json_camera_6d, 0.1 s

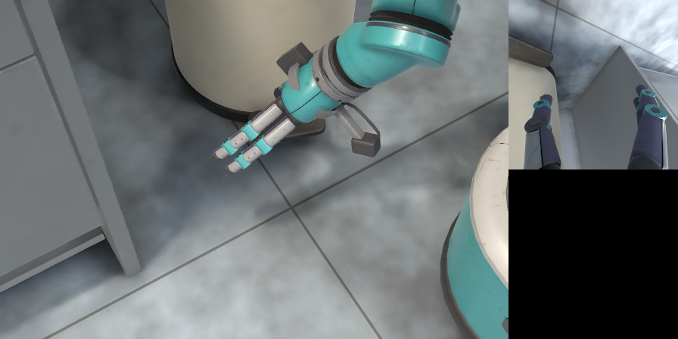R 3 -49 907, -59 33 74, -46 61 -65, 106, tips 0 -64 122, 10 63 123, -10 63 123. Camera 948, -2 -50 -87
{"arm": {"position": [0.003, -0.049, 0.907], "rotation": [0.663, 0.721, 0.202, -0.464, 0.607, -0.645], "gripper": 0.106, "thumb": [0.000, -0.064, 0.122], "index": [0.010, 0.063, 0.123], "middle": [-0.010, 0.063, 0.123]}}

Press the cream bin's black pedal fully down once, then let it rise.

{"arm": {"position": [0.000, -0.046, 0.895], "rotation": [0.669, 0.715, 0.202, -0.450, 0.606, -0.656], "gripper": 0.106, "thumb": [0.000, -0.064, 0.122], "index": [0.010, 0.063, 0.123], "middle": [-0.010, 0.063, 0.123]}}
